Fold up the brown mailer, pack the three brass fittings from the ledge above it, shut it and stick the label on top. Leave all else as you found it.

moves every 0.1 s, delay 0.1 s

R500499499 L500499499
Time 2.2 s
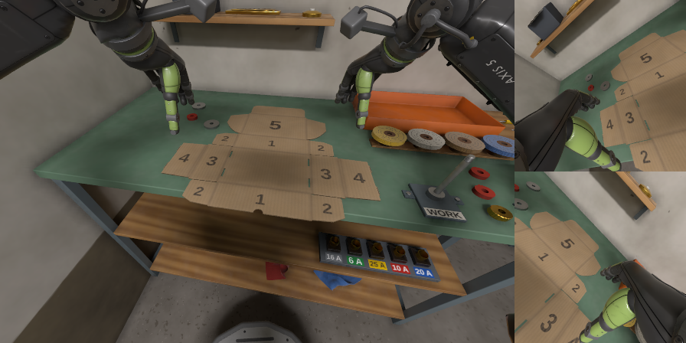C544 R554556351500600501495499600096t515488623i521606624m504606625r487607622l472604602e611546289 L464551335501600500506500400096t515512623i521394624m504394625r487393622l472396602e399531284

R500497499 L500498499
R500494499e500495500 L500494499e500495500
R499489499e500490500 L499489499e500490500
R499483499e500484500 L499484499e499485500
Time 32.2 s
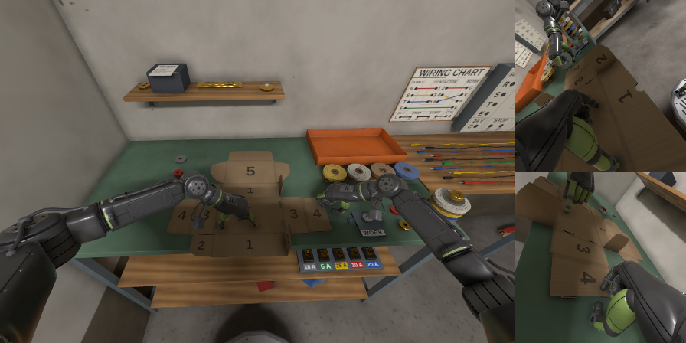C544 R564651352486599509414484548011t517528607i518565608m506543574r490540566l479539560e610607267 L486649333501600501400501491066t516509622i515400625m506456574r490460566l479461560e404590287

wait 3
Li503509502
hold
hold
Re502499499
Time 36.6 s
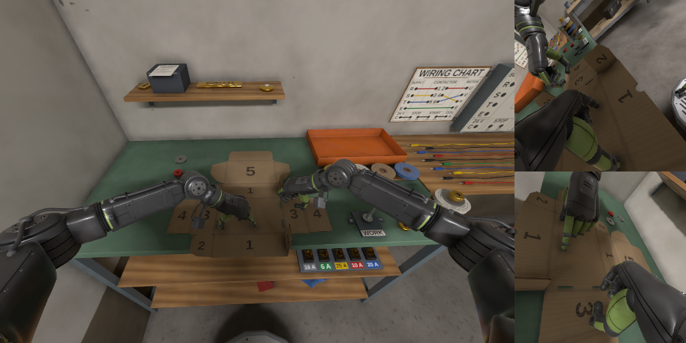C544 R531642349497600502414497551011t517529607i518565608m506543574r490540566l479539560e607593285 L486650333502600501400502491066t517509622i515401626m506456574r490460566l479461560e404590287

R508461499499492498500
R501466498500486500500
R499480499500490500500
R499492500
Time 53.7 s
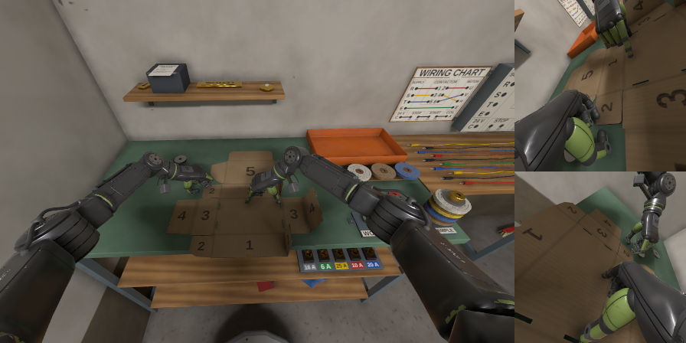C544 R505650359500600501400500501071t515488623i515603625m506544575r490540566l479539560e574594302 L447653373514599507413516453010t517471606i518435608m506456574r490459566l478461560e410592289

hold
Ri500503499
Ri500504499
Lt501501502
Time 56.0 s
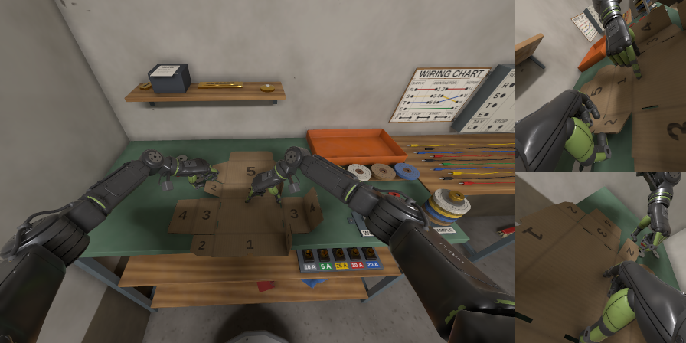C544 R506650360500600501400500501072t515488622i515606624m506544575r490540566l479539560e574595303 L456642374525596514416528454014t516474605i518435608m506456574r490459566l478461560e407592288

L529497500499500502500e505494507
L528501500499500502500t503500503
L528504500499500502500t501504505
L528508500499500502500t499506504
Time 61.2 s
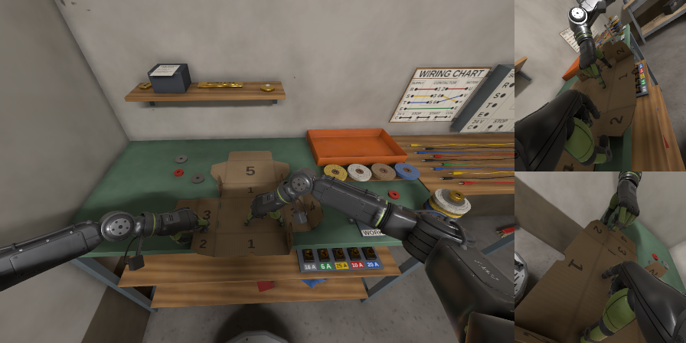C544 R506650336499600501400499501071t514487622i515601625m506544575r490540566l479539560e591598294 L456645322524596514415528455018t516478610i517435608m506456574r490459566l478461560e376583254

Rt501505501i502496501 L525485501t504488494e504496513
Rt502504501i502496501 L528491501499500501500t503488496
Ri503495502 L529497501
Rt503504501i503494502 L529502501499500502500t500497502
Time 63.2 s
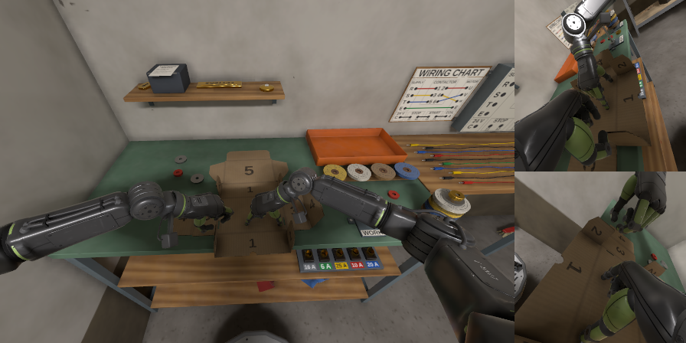C544 R505650336498600501400498501068t515488623i515599626m506544575r490540566l479539560e590598293 L470632324512599507413514452011t517472607i518436607m506456574r490459566l478461560e383582269

Ri503494501 L451502523500497499500e489490485
L451505524500498500500i500499500
Rt503503500i503495501 L451506524501498500500
L453510523501498500500
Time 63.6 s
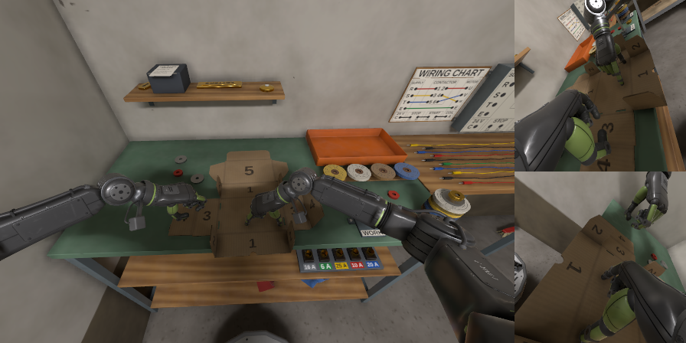C544 R506650336498600501400498501068t515489623i516599625m506544575r490540566l479539560e590598293 L449634334513599508415515449010t517471607i518435608m506456574r490459566l478461560e378577262

L455514523500497500500
Rt504504501 L459522523
Rt503504502i503493502 L464529522500498501500
Rt503504501 L476533516
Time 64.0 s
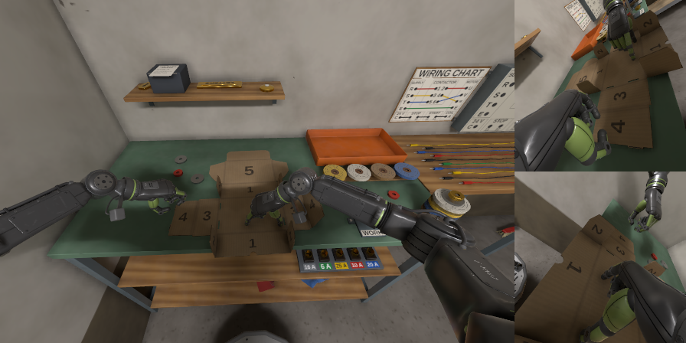C544 R506650336498600501400498501068t516489622i516599625m506544575r490540566l479539560e590598293 L430641344514599508417516446010t517471607i518435608m506456574r490459566l478461560e378580261

Rt502504501i502493502 L489532507
L497526501e506510504
L500519500e504506503
L500511500
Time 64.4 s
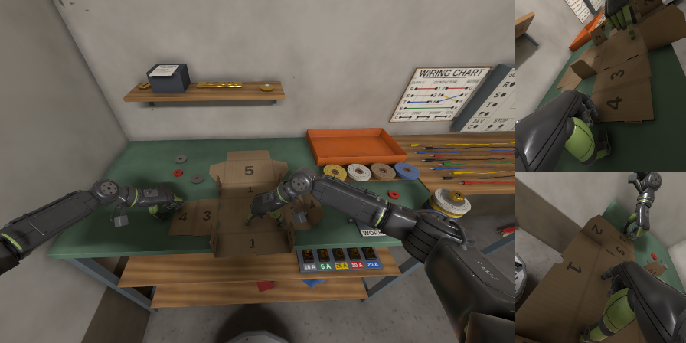C544 R506650336498600501400498501067t516489623i516599626m506544575r490540566l479539560e591598293 L425653347513599508418516446010t517470606i518435608m506456574r490459566l478461560e382587264

Rt502503500 Lt500501501
Ri503494501
Ri503494501 Lt500502502
Ri503495501
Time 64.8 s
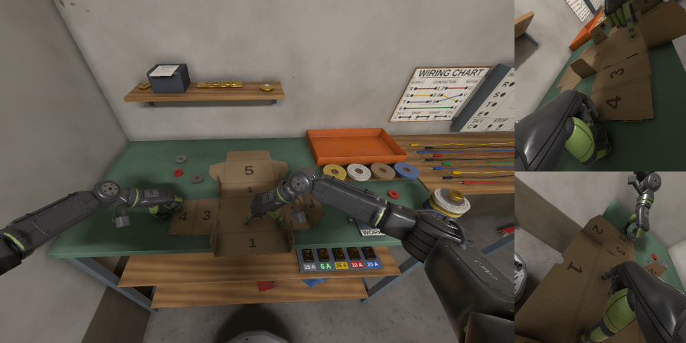C544 R506650336498600502400498501067t515489622i515599625m506544575r490540566l479539560e590598294 L425654348513599509418515445010t517470605i518435607m506456574r490459566l478461560e382587265

Rt502503501i503494502 Li499501501
Lt500502503
Rt503503501i504493502 Lt500503503
hold
L502507498500500500500t500503503
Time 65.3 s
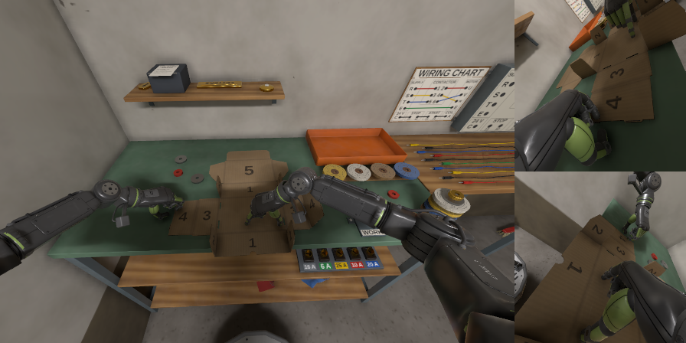C544 R506649336499600502400499502067t515490623i515599626m506544575r490540566l479539560e590598294 L425653348513599509418515445010t517470605i517435608m506456574r490459566l478461560e382587265

L508504494500497499500
L514503492500496499500t500503503
L516503493t502502503
L513502496499499500500
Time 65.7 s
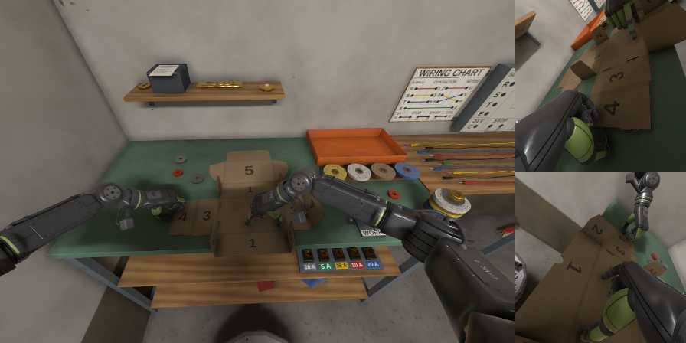C544 R506649336498600502400498502067t516490623i516599626m506544575r490540566l479539560e591598293 L429653346512599510420516442011t516472606i517435608m506456574r490459566l478461560e381586263

L508500498499500501500i500500499
L507496499498500501500t503501502
L508491498496500504500t504500501
L509486499495500506500t505498499
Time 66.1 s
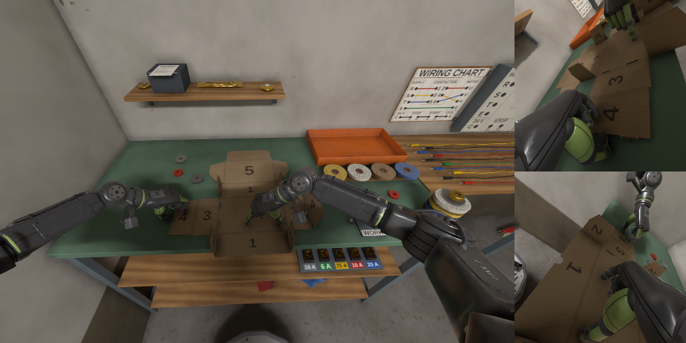C544 R506649336498600501400498502067t517489623i516598626m506544575r490540566l479539560e591598293 L431652346510599507420512442014t515475610i518435608m506456574r490459566l478461560e381585263

Ri502495501 L510483500494500508500
L514481500493500509500t505494496
L518481500494500508500t505493495
L523481500495500507500t505492495e508487517
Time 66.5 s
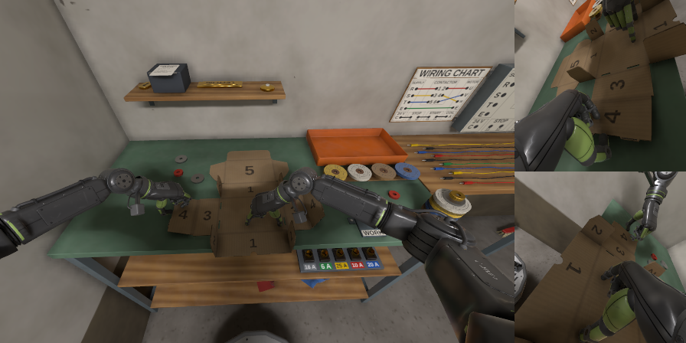C544 R506649336498600501400498502066t517490623i516598626m506544575r490540566l479539560e591598293 L433645346497600499419497441016t516477610i518435608m506456574r490459566l478461560e383580268

L527483500496500504500t505491495e509489517
Ri503495501 L530487500t506490495
L531494500501500498500t505490496
L531499500503500496500t504492498
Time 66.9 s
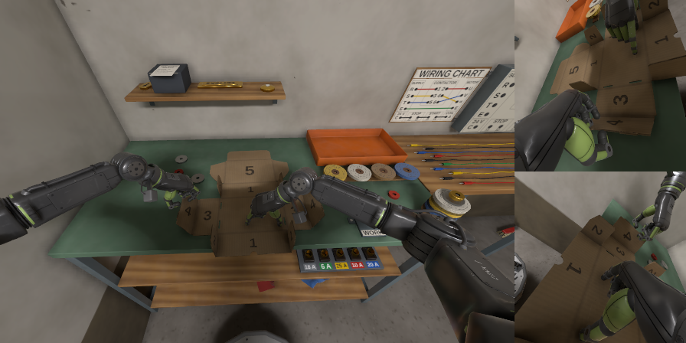C544 R506650336498600502400498502066t516490623i515598625m506544575r490540566l479539560e591598294 L441638347493600495419491442011t519472603i518435608m506456574r490459566l478461560e385575275

Ri503494502 L528504500504500495500
Rt502502500i503493502 L526507501504500494500t500498502
L524510501504500495500t498501503
L522512500503500496500t497503504
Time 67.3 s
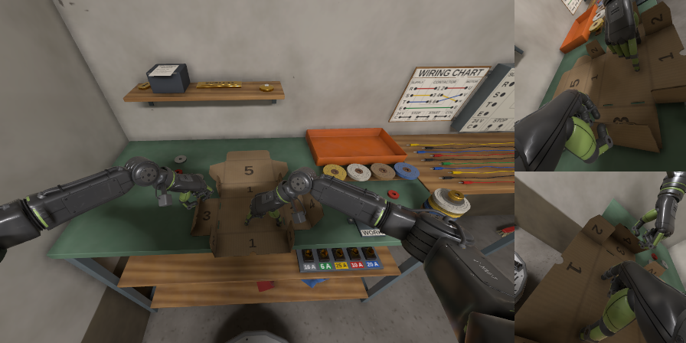C544 R505649336499600501400499501065t517491623i515599626m506544575r490540566l479539560e590598293 L453639347500600500419500442004t522465602i518435608m506456574r490459566l478461560e387578276

L518514500t497504503
L513513500t497504503
L506507500t498504503
L500496499t498504502
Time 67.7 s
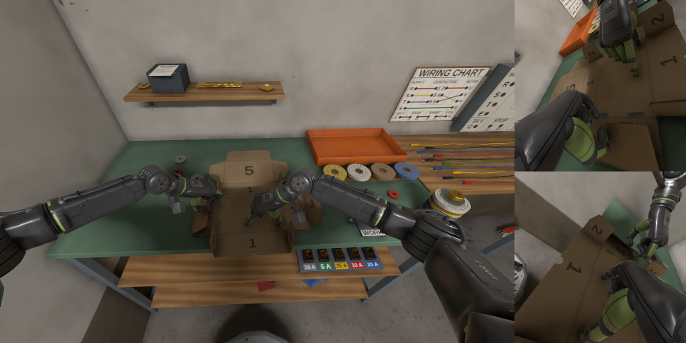C544 R505649336498600501400498501065t517491623i516599626m506544575r490540566l479539560e590598293 L460645347503600502419503442008t518469606i518435608m506456574r490459566l478461560e390582278

L492478499499500502500t499503502e495486500
L489464499498502503500e493480500
L494461499499509502500e497482503
L499469498499513501500t501500499
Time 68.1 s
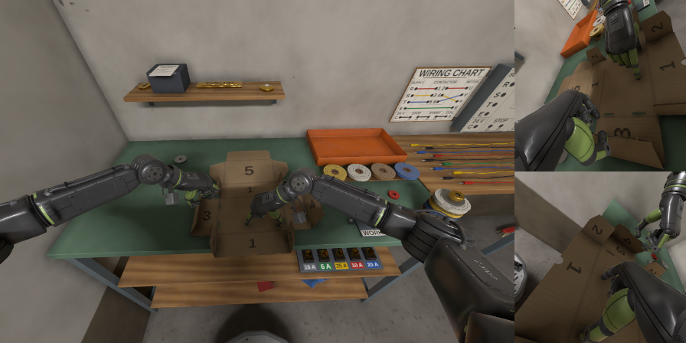C544 R505650336498600501400498501066t517490623i515598626m506544575r490540566l479539560e590598293 L457634347500600501417500444011t516472608i518435608m506456574r490459566l478461560e389577278

L501482500500509500500t501499499
L501494500t501499499
hold
hold
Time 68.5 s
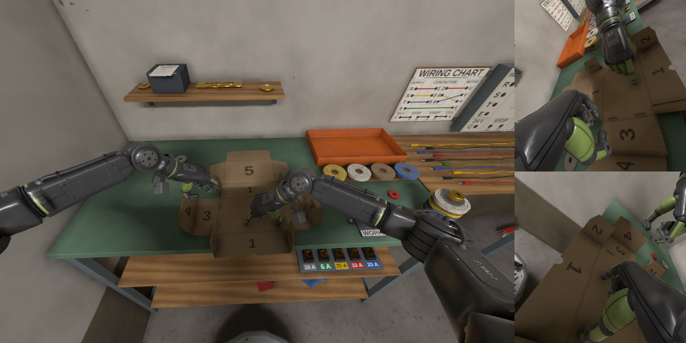C544 R505650336498600501400498501066t517491623i515598626m506544575r490540566l479539560e590598293 L457628346500600501411500454011t517472607i518435608m506456574r490459566l478461560e389574279

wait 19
Ri502493502
hold
hold
hold
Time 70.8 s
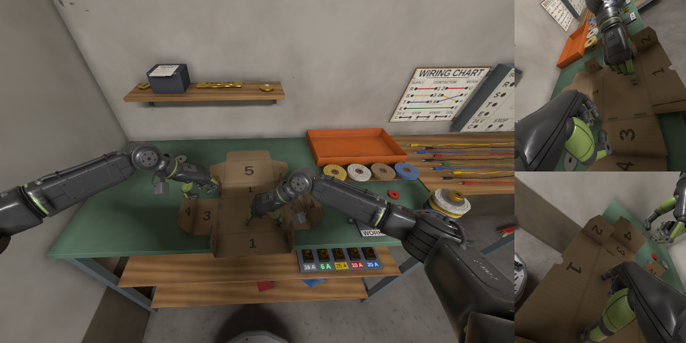C544 R505650336499600501400499501065t517491623i515599626m506544575r490540566l479539560e590598293 L457628347500600501412500453011t517471607i518435608m506456574r490459566l478461560e389574279

Ri502494501
Ri502495501
Ri502496501
hold
hold
Ri503496501
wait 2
Ri503496501
hold
Li500500501
Lt501503504i499495506m500500505
Lt500515514i499483515m499497522
Lt500527517i501469516m498475543
Lt499534512i504467509m500443544
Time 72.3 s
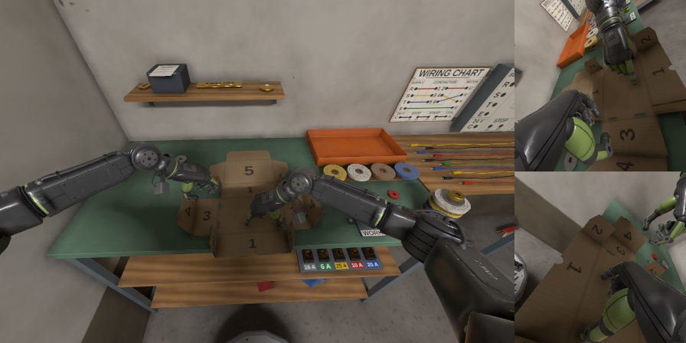C544 R505650336499600501400499501065t517491623i515599625m506544575r490540566l479539560e590598293 L457628347500600501412500453035t518485620i516417623m505453598r490459566l478461560e389574279

Ri503495501 Lt498525503i506478501m501441527
Lt498513499i506491499m502467507
Lt498506498i504497499m501485499
Ri502494502 Lt499503499
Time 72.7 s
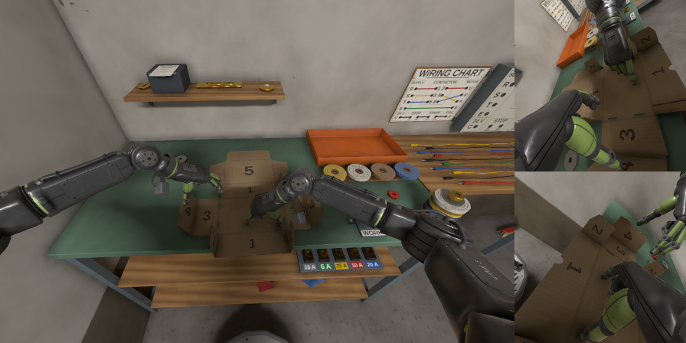C544 R505650336499600501400499502066t517491623i516599625m506544575r490540566l479539560e590598293 L457628347500600501412500453096t516510624i523395624m506399626r490459566l478461560e389574279

Ri502493502 L500500499499500500500t499495501i500503501m500504500
L502498490494503499500t500484501i500511500m500512500
L505495479488507497500m500512500
L507493473485509495500t500488500i500509499m500512500
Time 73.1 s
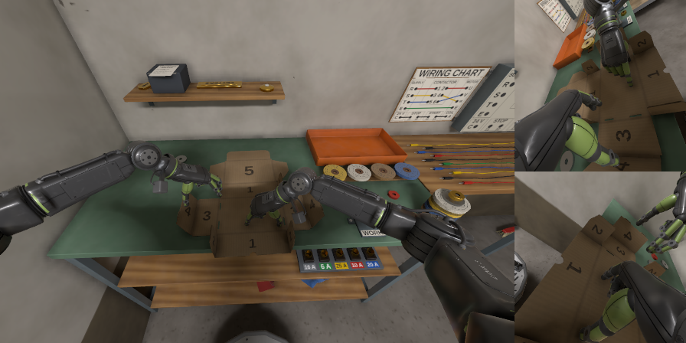C544 R505650336499600501400499501065t517491623i515599626m506544575r490540566l479539560e590598293 L458628343501600494410499456082t515501625i523404626m506404625r490459566l478461560e389574279

L508494471485509495500t500489500i500509499m500512500
L508494471484510496500t500493500i500512500m500512500
L508494471484510496500t500494500i500512500m500506500
Ri503493502 L508494471484509495500t500496500i500506500m500505500e505502505
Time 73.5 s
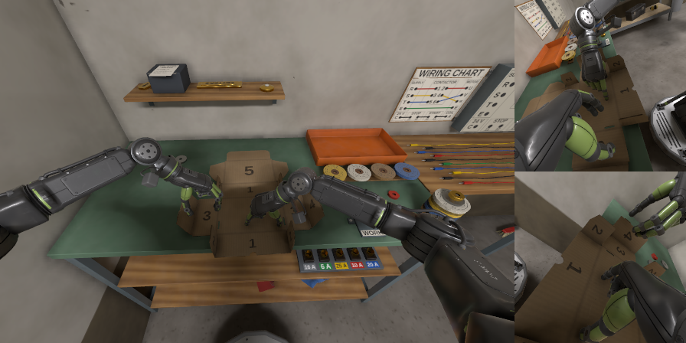C544 R505650336499600501400499501066t517491623i515599626m506544575r490540566l479539560e590598293 L462624328506595469404497473055t515489624i523419625m506419625r490459566l478461560e390576281

L508495471484509495500i500503500m500504500e505502505
L509498472484510496500t500497500m500503500
L511503472484509496500t500497500i500503500l501500499
Ri503494501 L511510480489506497500t500499500i500501500l501500500
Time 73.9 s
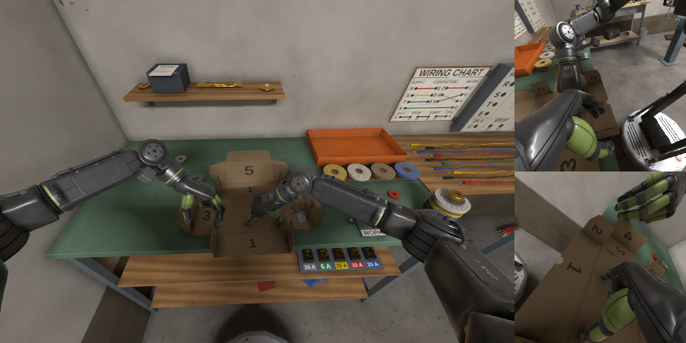C544 R505649336499600501400499501065t517491623i515598626m506544575r490540566l479539560e590598293 L466623317506586449401498485049t515485625i523422625m506422625r490459566l478461560e392577282

L508515492496503498500t500499500
Ri503495501 L504512498i500499500
L501505500500500500500
hold
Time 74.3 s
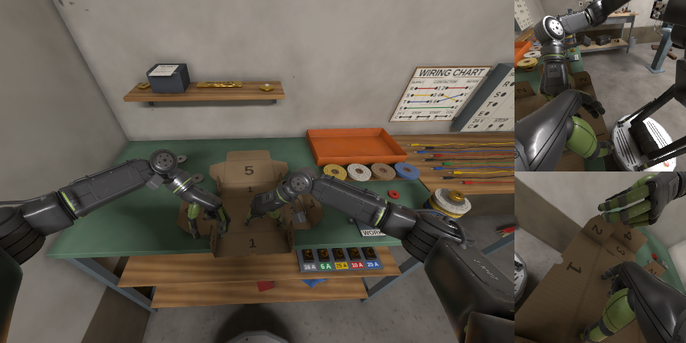C544 R505649336499600501400499501066t517491623i516599625m506544575r490540566l479539560e590598293 L468628313506582443401500490047t515484625i523423625m506422625r490459566l479461560e395581283

hold
Ri502494502
L500500499t500496500i500503500m500504500
Ri502493502 L501508499t500495500i500505500m500505500
Ri502494501 L502519498t500495500m500505500
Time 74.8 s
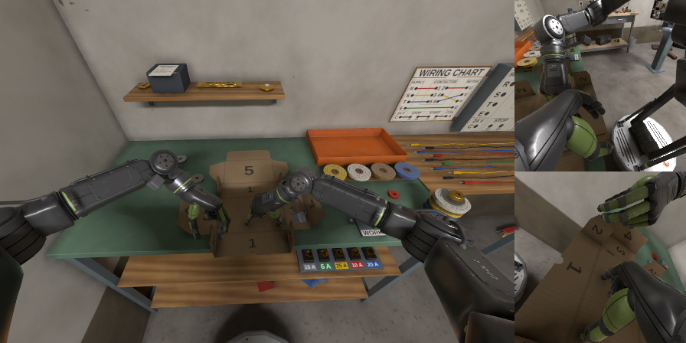C544 R505649336499600501400499501065t517491623i515598626m506544575r490540566l479539560e590598293 L469628313506582443401500490044t515482625i523424625m506424625r490459566l479461560e395581283

Ri503495501 L502523499t500496500i500505500m500505500
L500521500t500496500i500504500m500505500
Ri503496501 L499516500t500496500i500504500m500505500
L500511499t500495500i500504500m500505500
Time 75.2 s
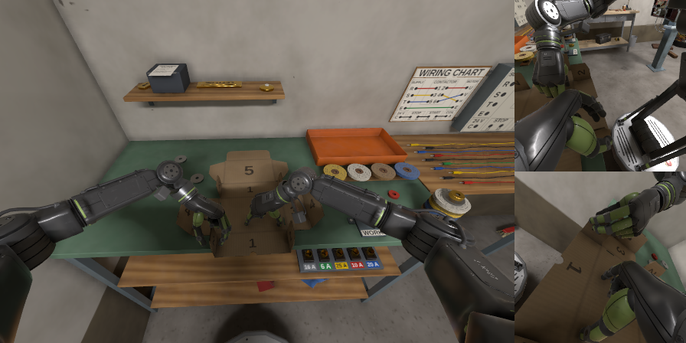C544 R505649336499600501400499501065t517491623i515599626m506544575r490540566l479539560e590598293 L469637313506582443401500489032t515477625i523430625m506430625r490459566l479461560e397586283

L500506499t500495500i500504500m500505500
Ri502495501 Lt500495500i500504500m500505500
Lt500495500i500505500m500505500
Lt500495500i500505500m500505500
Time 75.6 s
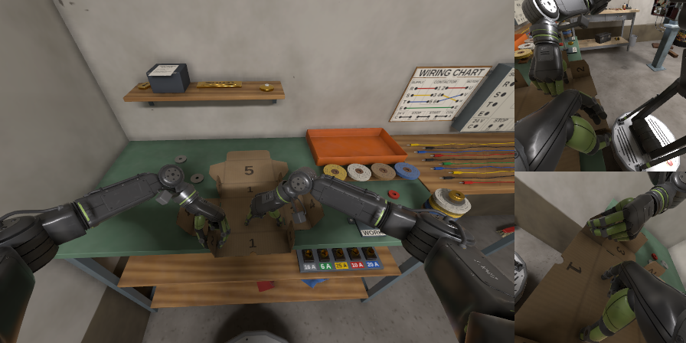C544 R505649336499600501400499501066t517491623i515599625m506544575r490540566l479539560e590598293 L469640313506582443401500489021t516472625i523435625m506437625r490459566l479461560e397587283

Lt499495500i500505500m500505500
Ri503494502 L500499500t499500500i500505500m500505500
Lt500501499i500505500m500505500
Ri503493502 Li500505500m500505500
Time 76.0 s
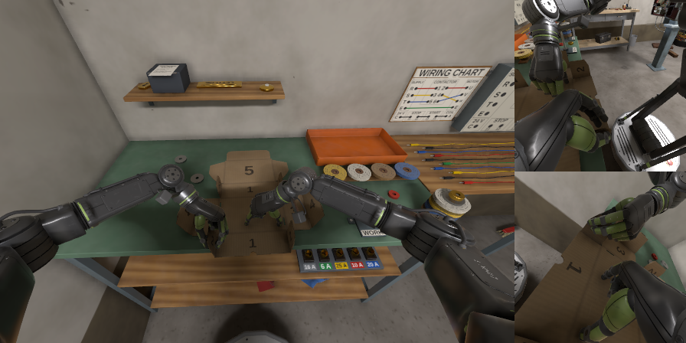C544 R505649336499600501400499501065t517491623i515599625m506544575r490540566l479539560e590598293 L469640313506582443401500489013t515470625i523441625m506443625r490459566l479461560e397587283

Li500505500m500505500
Li500505500m500505500
Lt500498500i500503500m500501500
Ri502494501 Lt501489498i499504498m500504498r500500499l500500499
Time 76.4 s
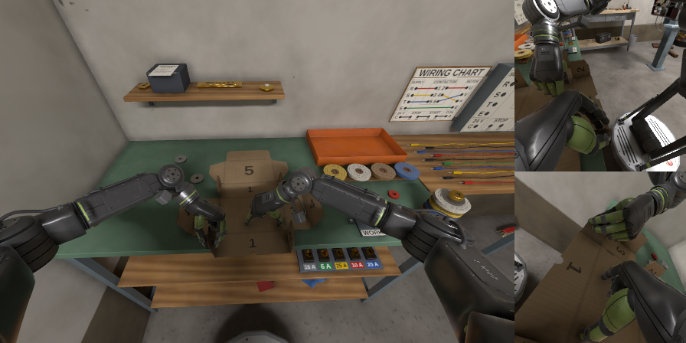C544 R505649336499600501400499501065t517491623i515599626m506544575r490540566l479539560e590598293 L469640313506582443401500489008t515471624i524447626m506449626r490459566l479461560e397587283

Lt502479494i498508496m499508495r500500497l500500497
Lt503471489i497512495m499512493
Li498509496r500500497
Ri502493502 Lt503473489m500509495r500500497l501499497
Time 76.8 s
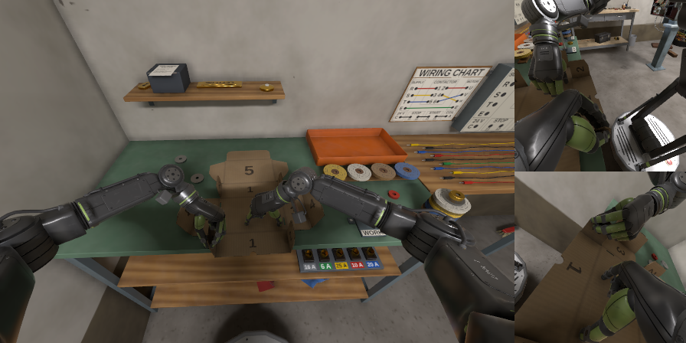C544 R505649336499600501400499501066t517491622i515599625m506544575r490540566l479539560e590598293 L469640313506582443401500490000t515467624i522455622m505453623r490458565l479461557e398587283

Lm500509495
Lr500500497
Lr500500497l500500498
Ll500500498
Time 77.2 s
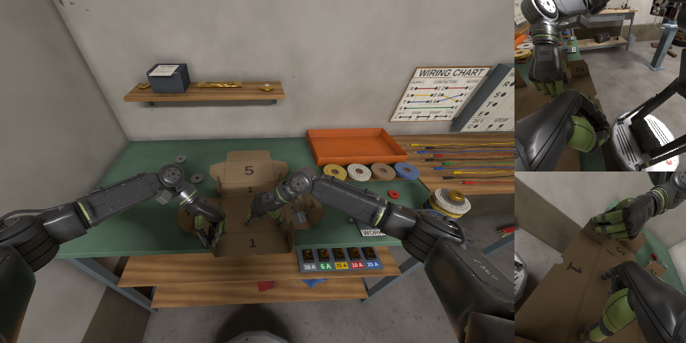C544 R505649336499600501400498501066t517491623i515598626m506544575r490540566l479539560e590598293 L469640313505582443400500490000t515467624i522455622m505453623r490457563l479460555e398587283

hold
Lr500500497l500500498
hold
Ri503494501
L500497502503499500500e497494500
L500493505507499500500r500500497l500499499
L501490508511499501500
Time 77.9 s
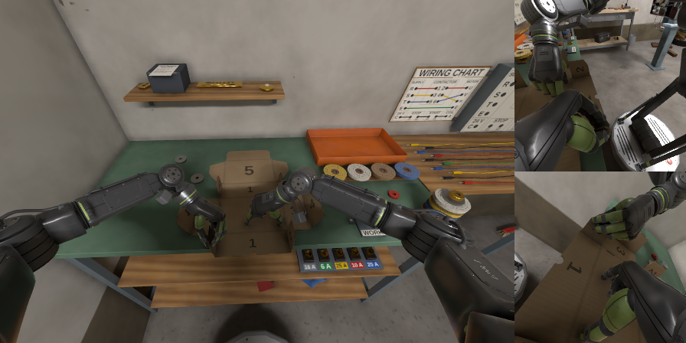C544 R505649336499600501400499501066t517491623i515599625m506544575r490540566l479539560e590598293 L469640313505583444400500490000t515467624i522455622m505453623r490456561l479460552e397586283

L501490510514499501500
Ri503493502 L499490511515499501500t502476490i498509496m499512492r500500498l500499500
L499492511513500501500
L499494511511500501500
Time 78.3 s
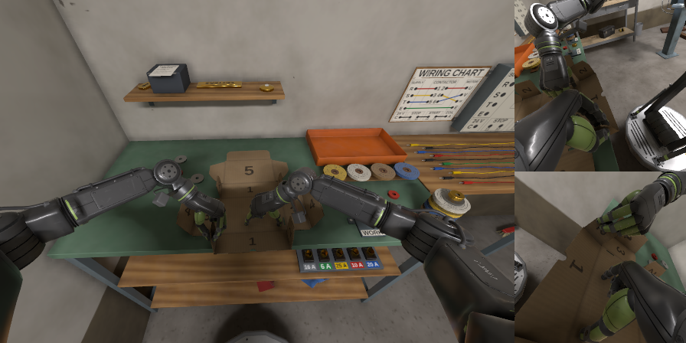C544 R505650336499600501400499501066t517491623i515599625m506544575r490540566l479539560e590598294 L469636317504592460401500489000t516464623i523452623m506451625r490456558l478459551e394583282

L499494511511500501500r500501498
L499495511512500501500
L499497512512500501500
L499498512512500501500
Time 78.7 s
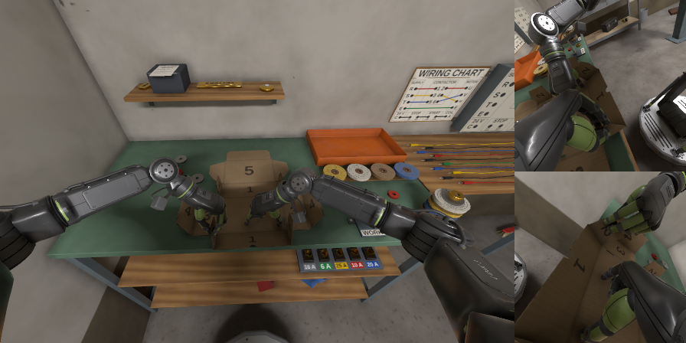C544 R505650336499600502400499502066t517491623i515599625m506544575r490540566l479539560e590598294 L469635321503597475401500490000t518465624i525452624m507452624r490457556l478458551e392581281

L499499512512500501500
L499501512511500501500
L499503512511500501500t499477491i495510495
L498504512512500502500e497497498
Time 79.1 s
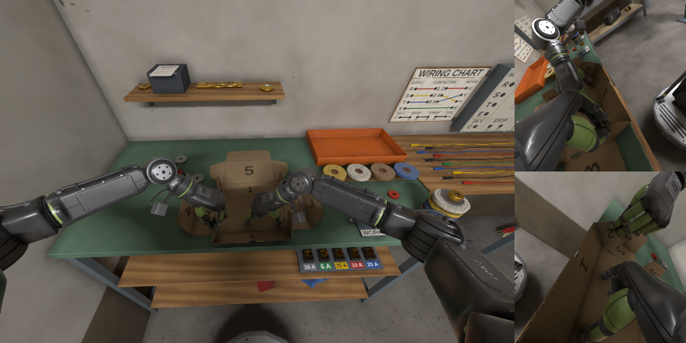C544 R505650336499600502400499502066t517491623i515599625m506544575r490540566l479539560e590598294 L469634326501600490401500490000t518464623i525452624m507452624r490457556l478458551e391580280

L498506511512500502500e496497497
L498509512514500501500
L498512514517500501500
L498515514518500502500
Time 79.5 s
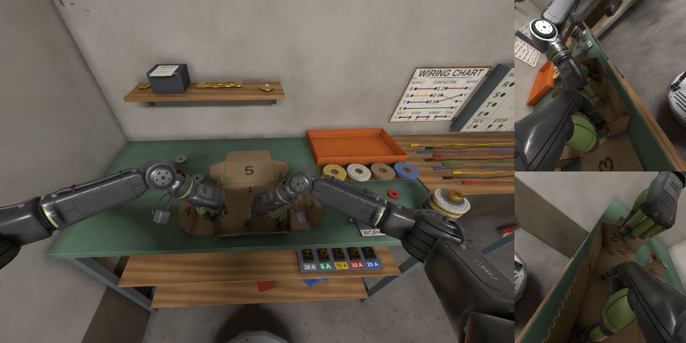C544 R505650336499600502400499502066t517491623i515599625m506544575r490540566l479539560e590598294 L469635331499600508401500489000t516464623i520452623m507452624r490457556l478458551e389579279

L498517512517500502500
L499516509515500502500
L499514507512500501500
L499510504508501501500
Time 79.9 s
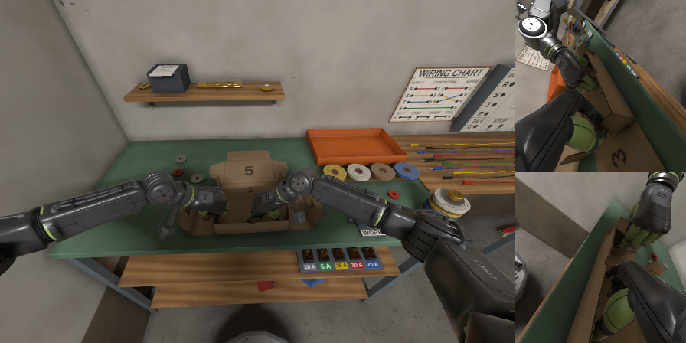C544 R505650336499600501400499502066t517491623i515599626m506544575r490540566l479539560e590598294 L468640337497595532401500489000t515464623i520452623m507452624r490457556l478458551e388582276

hold
hold
hold
Lt501483494i500509496m498509495
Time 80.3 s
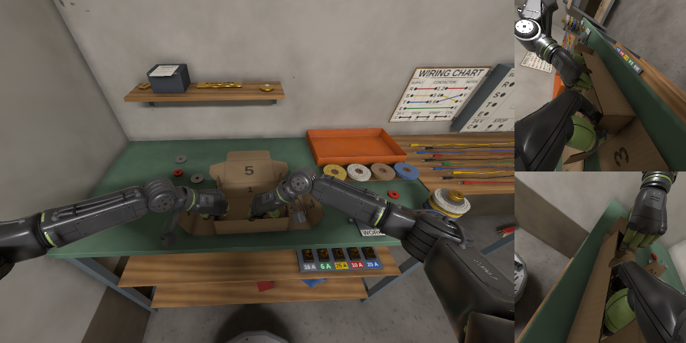C544 R505650336499600501400499502066t517491623i515599626m506544575r490540566l479539560e590598294 L469641339496592539401500490000t515464623i520452623m507452624r490457556l478458551e388583276

L499503501t500494498i500503499m499503498
L498501501t500501500i500499500m501499500
L499499501t500503500i499497500m504497500
L499495499t500504500i499495500m502495500
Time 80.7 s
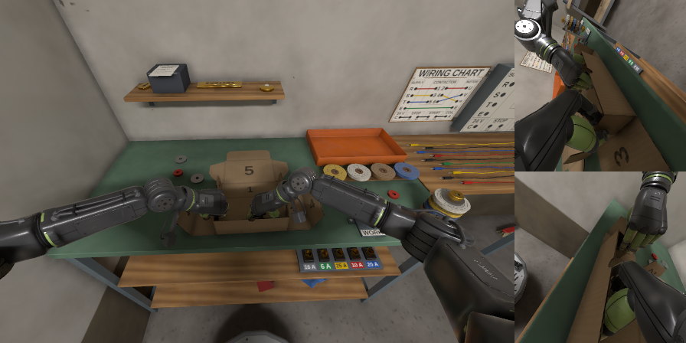C544 R505650336499600501400499502066t517491623i515599626m506544575r490540566l479539560e590598294 L468641339496592539401500490000t515467624i520451624m506451624r490457556l478458551e388583275

L499490496499500500500t500516500i500475502m501477500r500502503l500502504
L498483496495499498500t500517500i501479501m501479501r500501503l500501503
L496477498491499496500t500510501i501487501m500486501r500502506l501502506
L495474499488499496500i502492500m499492500l501500503
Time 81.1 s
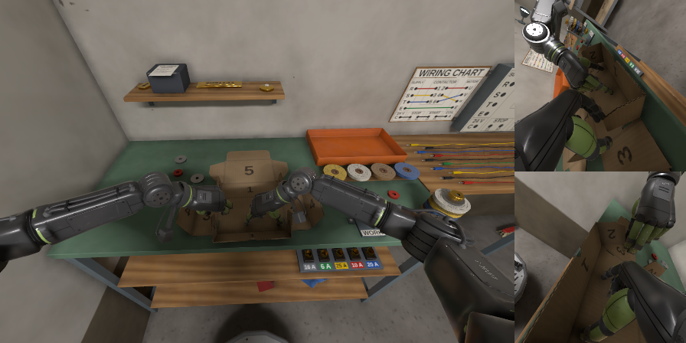C544 R505650336499600501400499501066t517491623i516599626m506544575r490540566l479539560e590598293 L468635337498594534401501489036t515481624i520431625m507430625r490458559l478460554e387581275

L493475499487499495500m499496500l500500503
L484478502487500493500i503496500r500500502l500500502
L471483505488500492500r500500502
L460488507490499491500r500500502e490496488
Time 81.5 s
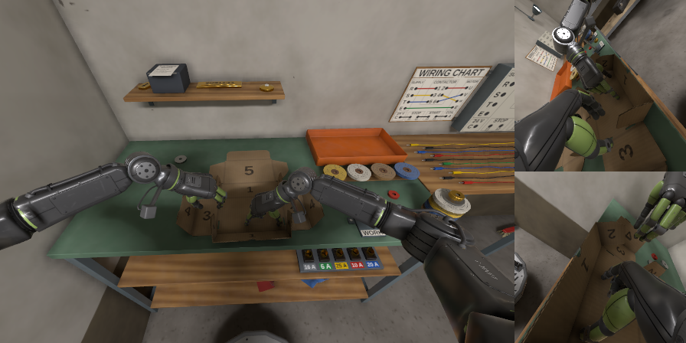C544 R505650336499600501400499502066t517491623i516599626m506544575r490540566l479539560e590598293 L463626337506598516401509488041t515482625i523426625m506425625r490459563l478460558e386577275

L453494508492499491500i500499500r500500502l501500501
L452501508494499491500
L455507506494499492500
Ri502493502 L470512504
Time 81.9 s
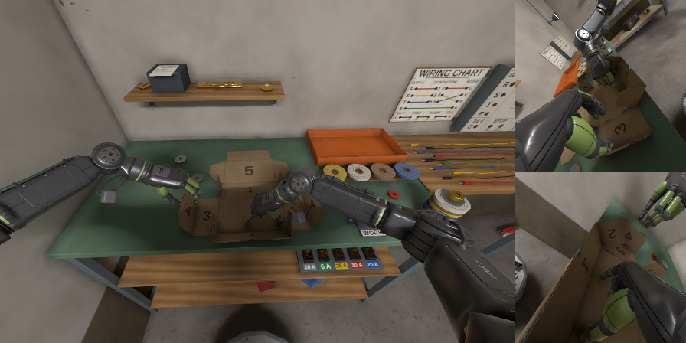C544 R506650336499600501400499502066t517491623i516599626m506544575r490540566l479539560e590598293 L444624339520598506403521485042t515482625i523425625m506425625r490459565l479460559e382577269

L485514501499500499500
L496510500
hold
Ri502494501
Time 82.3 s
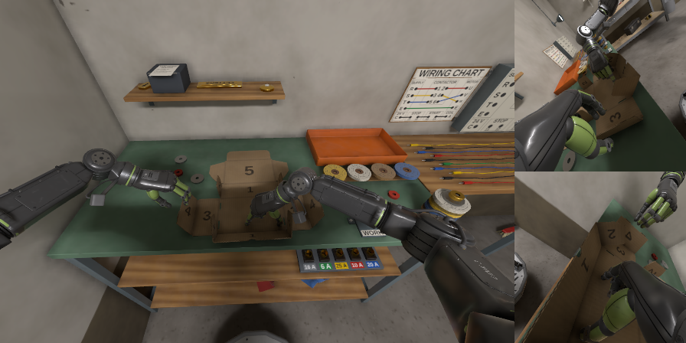C544 R505650336499600501400499501065t517491623i515598626m506544575r490540566l479539560e590598293 L438629340523597504404523485042t515482625i523425625m506425625r490459565l479460559e382580268

Ri502495501
Ri502496501
hold
Lt500497499
L502506500t500493499i500504500m500504500
L504517501500500499500
Ri503496501 L506523501500500498500t500496500i500504500m500504500
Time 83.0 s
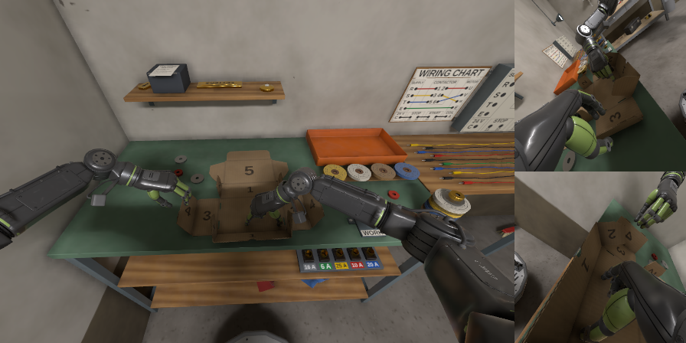C544 R506650336499600501400499501065t517491623i515599626m506544575r490540566l479539560e590598293 L438630340523597504404523485038t515479624i523425625m506426625r490459565l479460559e382580268

Ri503497501 L507521501t500497500i500504500m500504500e505507504
L506515500i500504500m500504500
L504509500t500497500i500504500m500504500
L502504499t500497500i500504500m500504500
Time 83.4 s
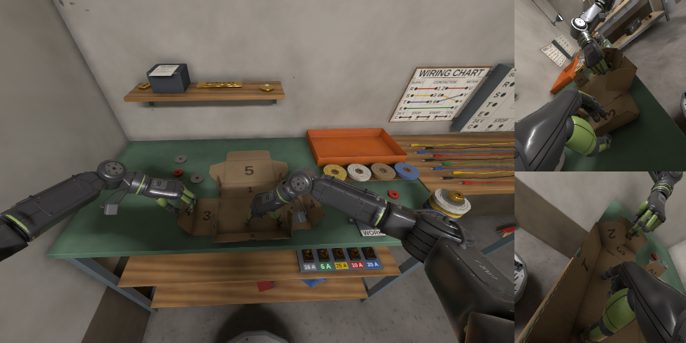C544 R506650336499600501400499501065t517491623i516599626m506544575r490540566l479539560e590598293 L441638341524597504404525485028t515474624i523431625m506432625r490459565l479460559e384583269

L501501500t500497500i500504500m500504500
Ri502498501 L500500500t500497500i500504500m500504500
Lt500497500i500504500m500504500
Ri502498500 Lt500497500i500504500m500504500
